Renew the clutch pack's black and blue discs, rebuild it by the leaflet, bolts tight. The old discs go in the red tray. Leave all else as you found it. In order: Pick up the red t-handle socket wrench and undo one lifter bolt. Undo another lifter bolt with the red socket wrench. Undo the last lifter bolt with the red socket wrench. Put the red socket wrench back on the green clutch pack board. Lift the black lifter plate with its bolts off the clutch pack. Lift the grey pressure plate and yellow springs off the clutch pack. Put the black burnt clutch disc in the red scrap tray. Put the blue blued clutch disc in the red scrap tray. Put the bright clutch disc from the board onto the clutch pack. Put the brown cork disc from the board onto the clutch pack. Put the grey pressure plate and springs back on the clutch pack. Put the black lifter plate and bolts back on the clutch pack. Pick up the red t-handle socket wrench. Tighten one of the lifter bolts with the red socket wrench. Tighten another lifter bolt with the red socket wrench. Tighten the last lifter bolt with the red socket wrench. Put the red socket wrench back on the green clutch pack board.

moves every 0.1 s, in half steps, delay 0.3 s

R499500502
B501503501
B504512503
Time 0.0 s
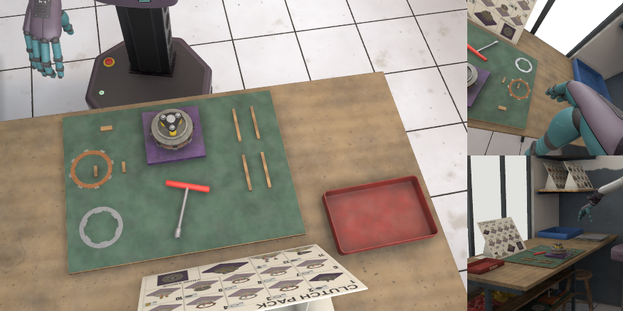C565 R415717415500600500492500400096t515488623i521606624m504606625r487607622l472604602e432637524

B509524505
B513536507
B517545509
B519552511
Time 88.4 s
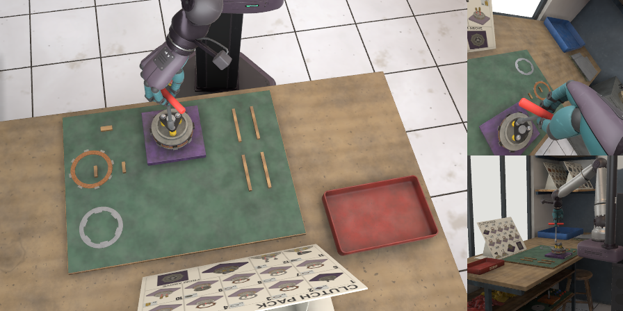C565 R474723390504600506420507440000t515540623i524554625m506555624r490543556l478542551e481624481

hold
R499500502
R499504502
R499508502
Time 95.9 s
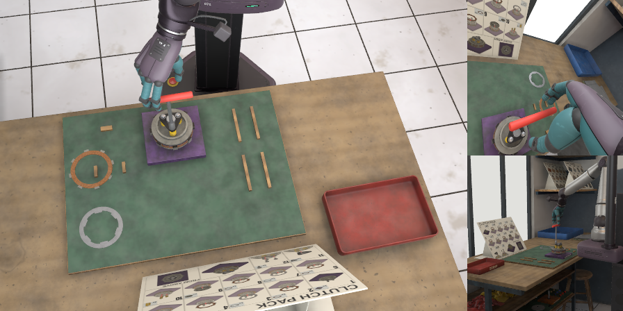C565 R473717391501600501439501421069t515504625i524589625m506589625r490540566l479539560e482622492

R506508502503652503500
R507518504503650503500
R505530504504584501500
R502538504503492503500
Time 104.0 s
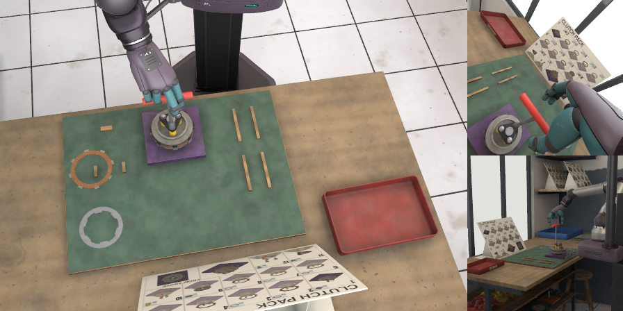C565 R472718390500600501541501409070t515504625i524589625m506589625r490540566l479539560e442641497

R502496504499604502500
R502492504497604500500
R502490504497606500500
R499492504499614502500e523500451
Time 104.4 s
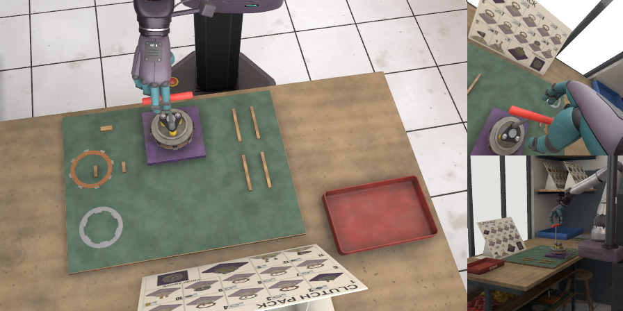C565 R472718390500600502488502401070t515504625i524589625m506589625r490540566l479539560e467626496

R499494504499628502500e483514423
R500496503500640503500
R502498501500648503500
R504506501502652504500
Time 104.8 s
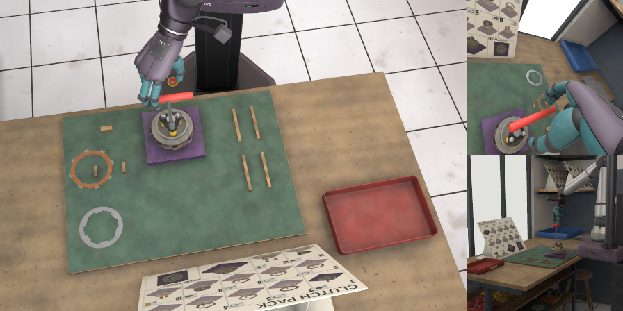C565 R473717391502600501428502431070t515504625i524589625m506589625r490540566l479539560e485622488

R506516502503652503500
R507528504
R502536504504510501500e490518468
R498534506503426503500e488488539
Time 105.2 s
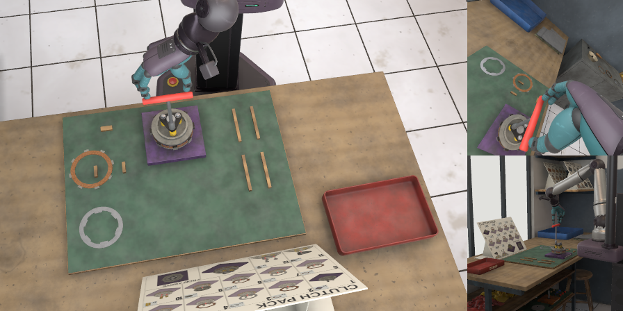C565 R473716391502600499400502495070t515504625i524589625m506589625r490540566l479539560e481626473

R495522506502374501500e494466589
R496510505500354500500e506458614
R496502502500348500500e516458621
R499500502500354500500
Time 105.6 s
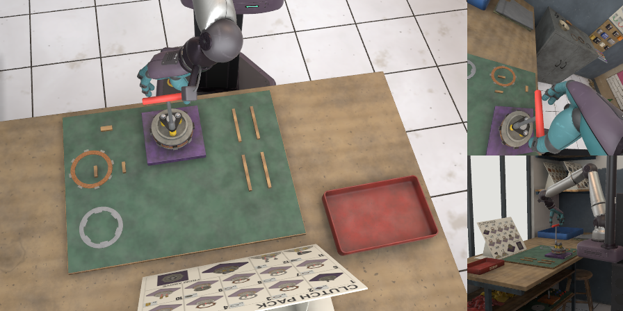C565 R473721391500600500402501521070t515504625i524589625m506589625r490540566l479539560e479630465

R499500502499366502500
R498500499499378502500e483494567
R497500497497386500500
R495498496497390500500e369540547
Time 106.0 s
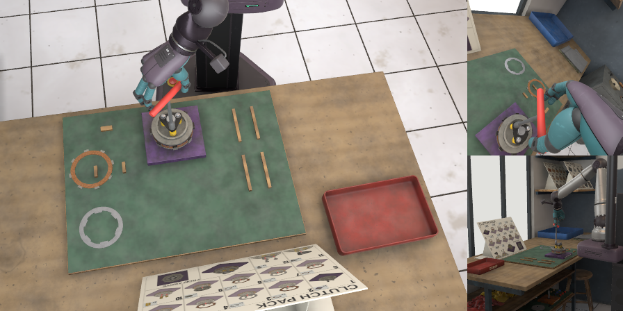C565 R473723391501600501418501443070t515504625i524589625m506589625r490540566l479539560e481623483

R495496496496392499500e318572543
R494492495496390499500e302598537
R495490496495390496500e313618523
R498492496497386497500e324642501
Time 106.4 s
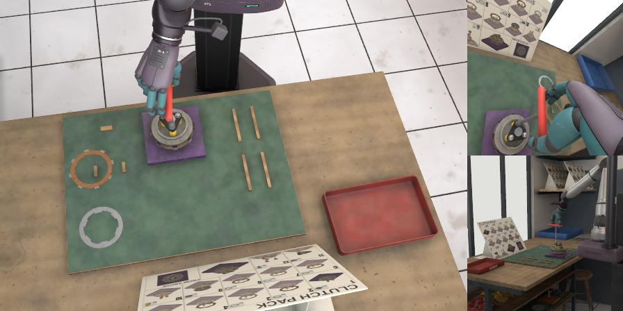C565 R473724391500600502478502403070t515504625i523589625m506589625r490540566l479539560e465627493

R501494496497378497500
R504496495497368497500
R503500497498360499500
R504500498498362499500
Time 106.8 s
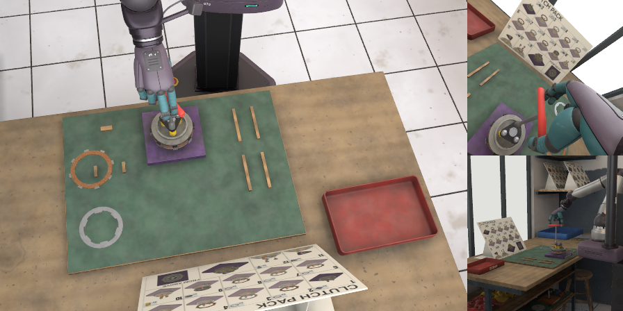C565 R472723390499600501531501405070t515504625i523589625m506589625r490540566l479539560e443641496

R506502500500398497500
R504502501501440498500
hold
hold
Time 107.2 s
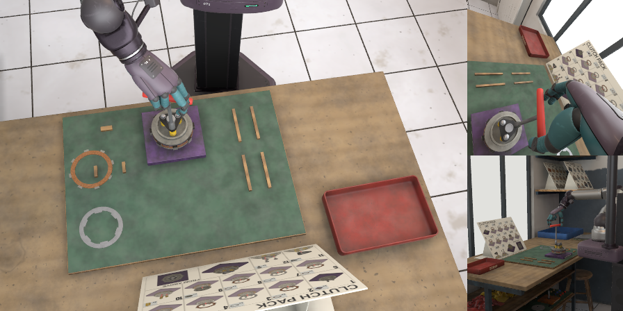C565 R472722389500600500588500452070t515504625i524589625m506589625r490540566l479539560e423668484

hold
R502498501
R502494501500526500500
R500486503500572500500e509446567
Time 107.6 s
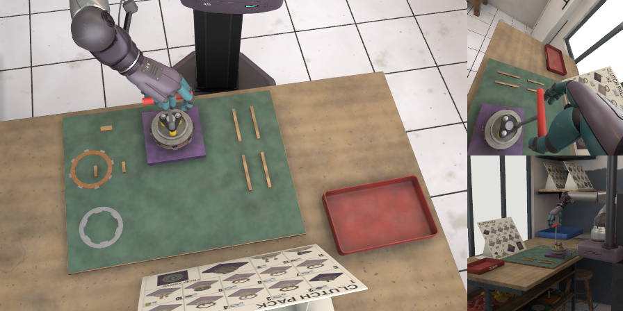C565 R473723389500600500597500476070t515504625i523589625m506589625r490540566l479539560e422674477

R498480506499612502500e533398601
R496476507499632502500
R498476509500636500500
R499480507498630499500
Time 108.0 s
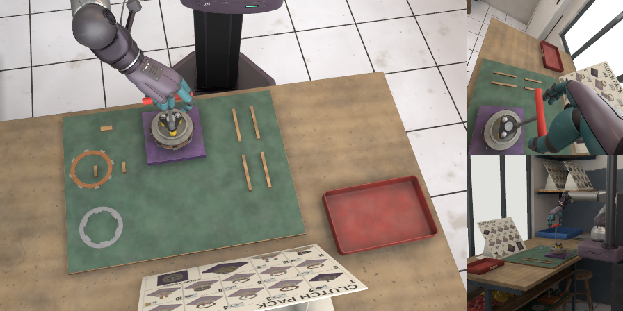C565 R473722389500600501593500464070t515504625i524589625m506589625r490540566l479539560e423671481

R499480507497624500500e676338543
R500486506497618500500e690362516
R500492506499614502500e709384490
R502496504500612500500e712410472
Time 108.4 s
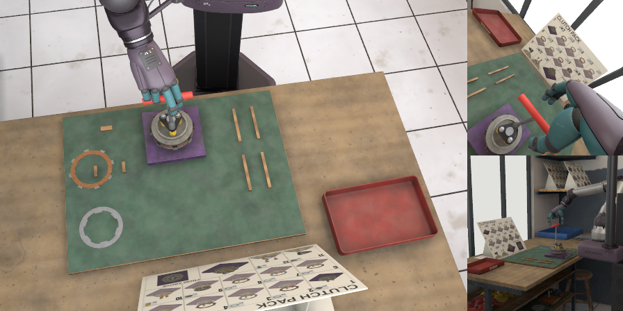C565 R472718390500600501544501410070t515504625i524589625m506589625r490540566l479539560e438646496

R502494504499612502500
R502492504497610500500e616472464
R500490506496614502500e552492457
R499492504497626503500e500510432
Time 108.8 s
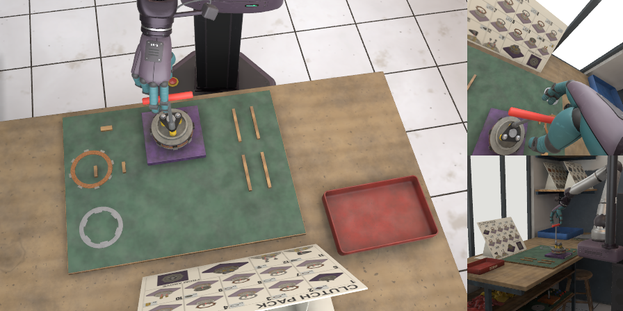C565 R472718391500600502481502402070t515504625i524589625m506589625r490540566l479539560e470625496

R500496503497638503500e473522402
R503498500500648503500
R504502501500652503500
R506512502503652503500
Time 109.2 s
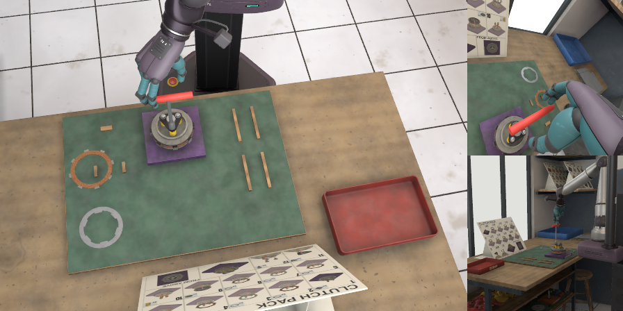C565 R473717391502600500420502441070t515504625i524589625m506589625r490540566l479539560e482623485

R507524504504624501500
R503536505504538501500
R499536504504448501500
R495526506502386501500e503466578
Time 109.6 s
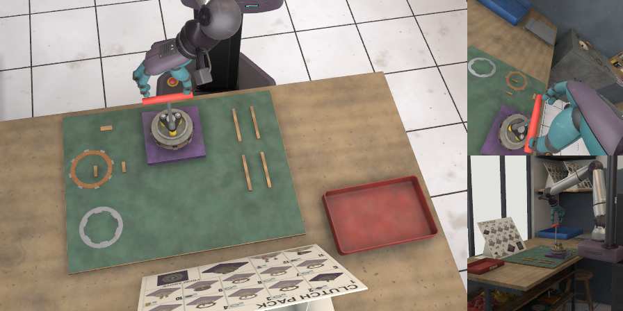C565 R473716391501600498401501510070t515504625i524589625m506589625r490540566l479539560e479628469

R495512506500360500500e508458609
R496504502500350500500e516460621
R497502500502350501500
R497500500499362502500
